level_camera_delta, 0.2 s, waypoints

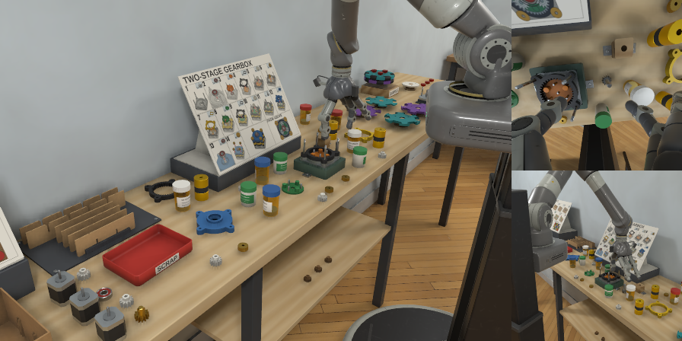R 277 532 1419, 4 100 1, 73 -4 68, 104, tips 0 -65 176, 30 124 157, 0 62 178, -30 124 157. Base. Camera 647, 1 44 90, 100 -1 0

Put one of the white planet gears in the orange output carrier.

R555501520502527498502t500500500i500501499m500501499r500500500 B500500500
